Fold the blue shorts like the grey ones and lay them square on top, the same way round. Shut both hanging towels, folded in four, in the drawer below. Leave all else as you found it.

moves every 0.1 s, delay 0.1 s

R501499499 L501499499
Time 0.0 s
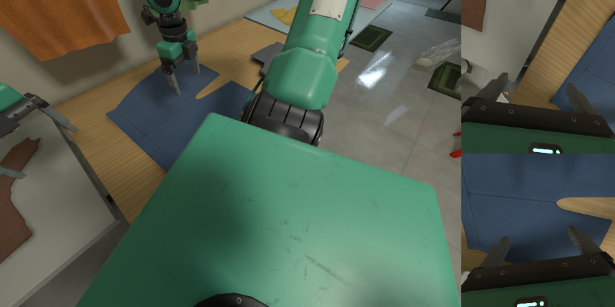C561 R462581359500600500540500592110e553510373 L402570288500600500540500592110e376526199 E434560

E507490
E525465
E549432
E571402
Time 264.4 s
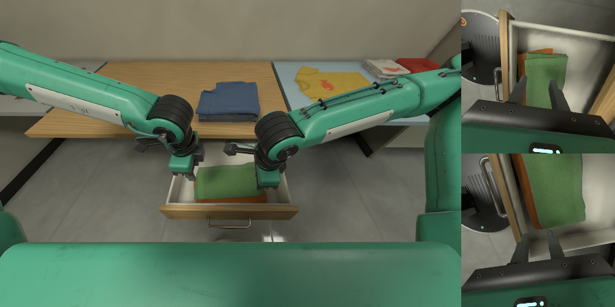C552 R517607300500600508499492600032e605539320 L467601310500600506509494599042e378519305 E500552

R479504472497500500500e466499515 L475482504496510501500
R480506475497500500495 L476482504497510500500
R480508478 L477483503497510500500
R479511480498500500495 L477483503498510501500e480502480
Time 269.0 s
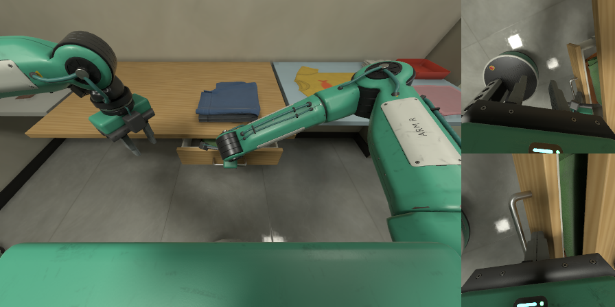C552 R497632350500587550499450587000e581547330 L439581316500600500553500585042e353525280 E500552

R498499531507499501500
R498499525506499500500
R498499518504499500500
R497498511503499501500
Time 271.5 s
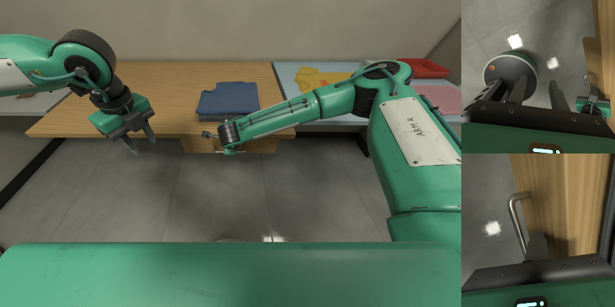C552 R497632364501584555500445584000e581547331 L439581316500600500553500585042e353525280 E500552

R499494503
R500489496501498501500
R502480485e507485497
R506476473500499501500
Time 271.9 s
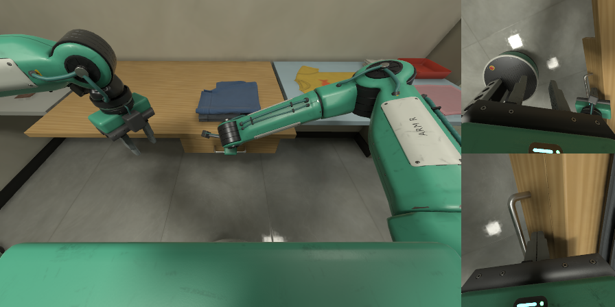C552 R498629362500584555499445584001e583544329 L439581316500600500553500585042e354524279 E500552

R507476468499500500500
R507478470498500500500
R505482476498500500500
R504488482
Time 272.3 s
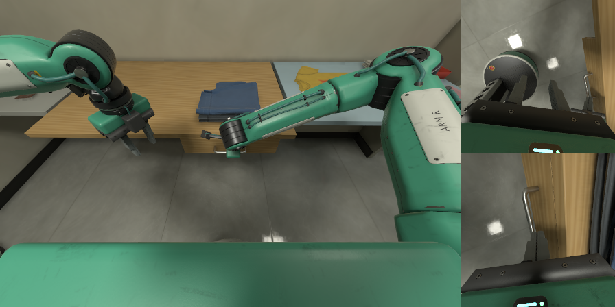C552 R500620350499585553499447585001e587538327 L439581316500600500553500585042e354525279 E500552

R502493490
R501497497
hold
hold
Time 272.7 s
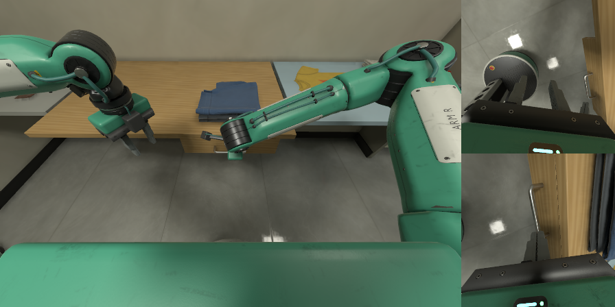C552 R501617347499585553499447585001e587537327 L439581316500600500553500585042e354525279 E500552

R507494494498500500540 L501499499500500500540
R514487489495500500540e515489493 L501499499500500500540
R522480483493500500540 L501499499501500500540
R526475479492500500540 L501499499501500500540
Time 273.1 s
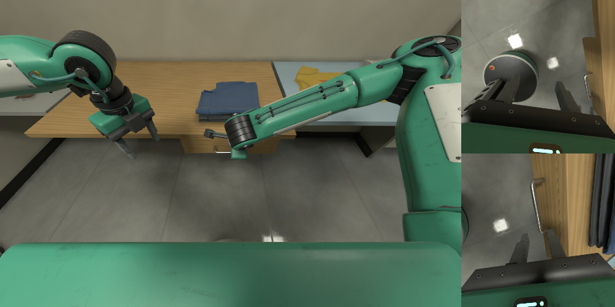C552 R506613342499588547499453588041e594533324 L439582316500600500553500585085e353525279 E500552

R529473477491500500540 L501499498500500500525
R529473477491500500540
R529473478491500500529 L501499499
R529473477490500500500
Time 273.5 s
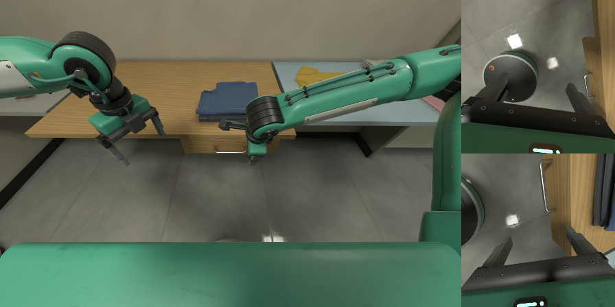C552 R518601333499594535499465594110e609527315 L439582316501600500553500585110e353525279 E500552

R530473477490500500500
R528473478491501500500e529490474
R523478482493500499500e522491478
R516484487495500499500
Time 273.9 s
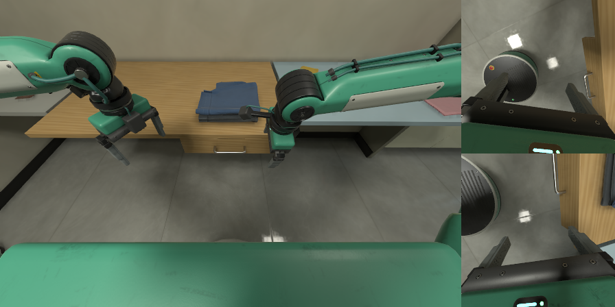C552 R530590324499597523499477597110e622523304 L439581316500600500553500585110e353525279 E500552

R509492493
R503497497499500500500
hold
hold
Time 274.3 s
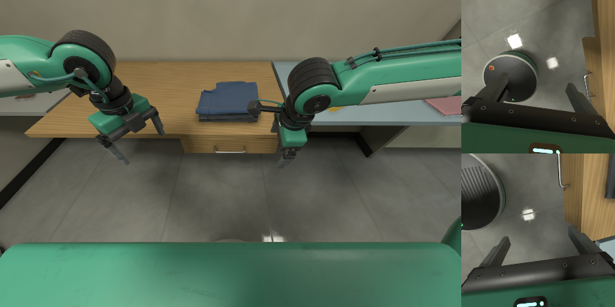C552 R532588322499598520499480598110e624523302 L439581316500600500553500585110e353525279 E500552

hold
hold
hold
hold
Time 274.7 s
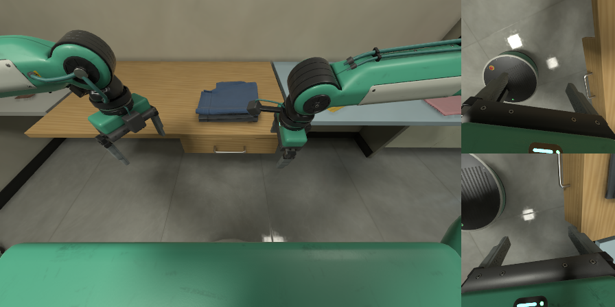C552 R532588322499598520499480598110e624523302 L439581316500600500553500585110e353525279 E500552

hold
hold
hold
hold
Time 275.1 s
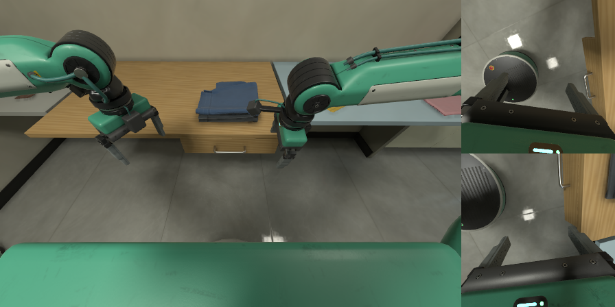C552 R532588322499598520499480598110e624523302 L439581316500600500553500585110e353525279 E500552

done
